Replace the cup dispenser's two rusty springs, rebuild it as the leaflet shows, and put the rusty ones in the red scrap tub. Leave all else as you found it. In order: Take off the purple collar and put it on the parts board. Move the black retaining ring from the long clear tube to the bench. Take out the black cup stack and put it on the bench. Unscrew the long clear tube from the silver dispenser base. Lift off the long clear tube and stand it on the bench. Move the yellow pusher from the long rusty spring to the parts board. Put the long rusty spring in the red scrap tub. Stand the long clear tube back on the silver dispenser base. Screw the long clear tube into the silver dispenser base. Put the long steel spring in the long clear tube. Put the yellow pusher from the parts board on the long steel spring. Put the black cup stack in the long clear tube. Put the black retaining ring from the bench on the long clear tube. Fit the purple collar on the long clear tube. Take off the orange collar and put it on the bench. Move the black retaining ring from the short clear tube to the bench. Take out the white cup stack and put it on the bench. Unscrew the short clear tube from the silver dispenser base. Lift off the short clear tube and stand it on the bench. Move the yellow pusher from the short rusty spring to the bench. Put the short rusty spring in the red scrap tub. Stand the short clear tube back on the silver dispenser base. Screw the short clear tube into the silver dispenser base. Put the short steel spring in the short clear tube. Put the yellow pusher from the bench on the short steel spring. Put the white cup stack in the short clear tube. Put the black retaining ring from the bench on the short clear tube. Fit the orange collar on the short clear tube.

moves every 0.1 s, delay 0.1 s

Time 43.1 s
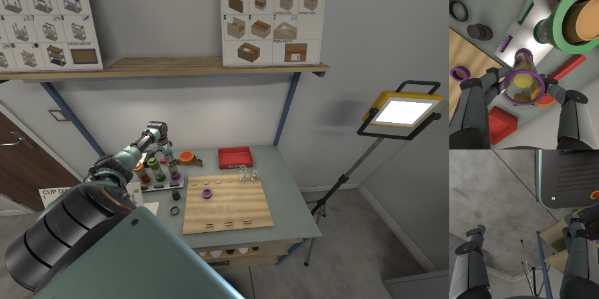C544 R557765192512599509421504562126t500425646i512574647m488574647e535630173 L417665398500600500426500567042t500530645i512471646m488470646e408597320 E535543

L501497498500442500500
L501497498500442500500
L501497498500444500500
L501497498500443500500
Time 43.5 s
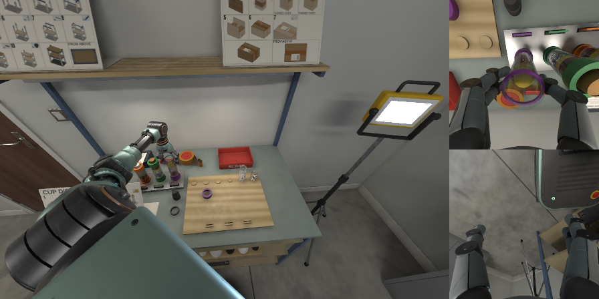C544 R557765193512599509421504562126t500425646i512574647m488574647e535630173 L417665398500600500401500489042t500530645i512471646m488470646e407597320 E535543

L501497499500443500500
L501497499500441500500
L501497499501441500500
L501497499501441501500
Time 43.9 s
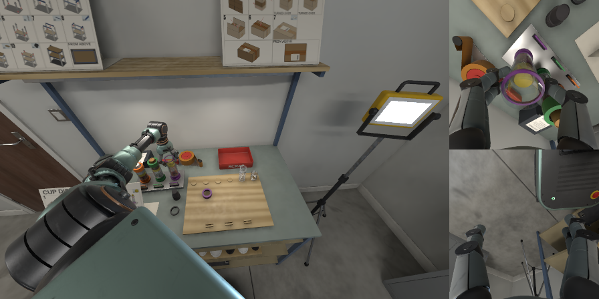C544 R556765193512599509421504562126t500425646i512574647m488574647e535630173 L417665398500600500442500419042t500530645i512471646m488470646e407597320 E535543

L501497499500440500500
L501497499500441500500
L500497499500439500500
L500497499500440500500
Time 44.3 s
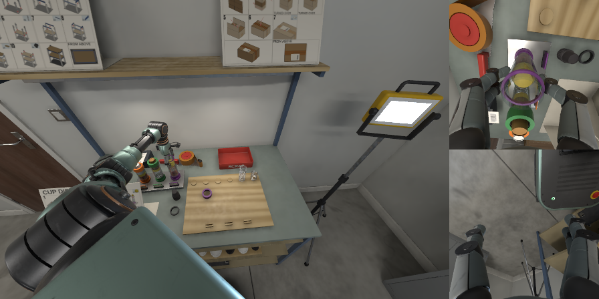C544 R556765193512599509421504562126t500425646i512574647m488574647e535630173 L418665398500600500525500403042t500530645i512471646m488470646e407597320 E535543

L500497499500441500500
L500497499500441500500
L500497499500440500500
L500497499500440500500
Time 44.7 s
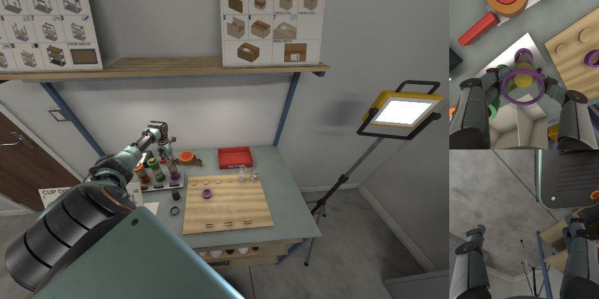C544 R556765193512599509421504562126t500425646i512574647m488574647e535630173 L418664398500600500590500457042t500530645i512471646m488470646e408597320 E535543

L500497498501440500500
L500497498501440500500
L500497498500440500500
L500497498500442500500
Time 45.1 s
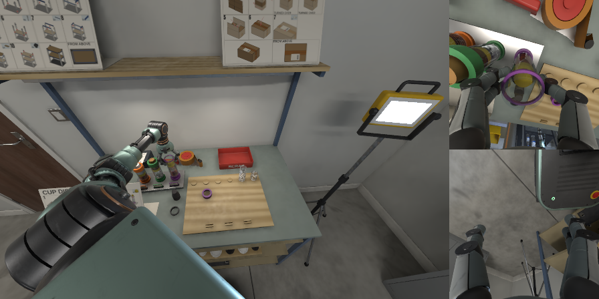C544 R556765192512599509421504562126t500425646i512574647m488574647e535630172 L418664399500600500591500542042t500530645i512471646m488470646e407597320 E535543

L500497498500451500500
L500497498500463500500
L500497498500475500500
L501497498500485500500
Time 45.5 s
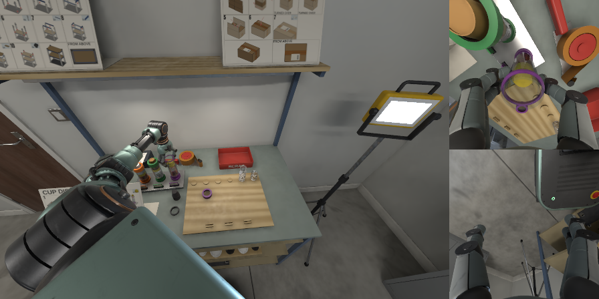C544 R556765192512599509421504562126t500425646i512574647m488574647e535630172 L417664399500600500547500588042t500530645i512471646m488470646e408597320 E535543

L501497498501493500500
hold
hold
L501497498500502500500t500479494i500516496m500517496
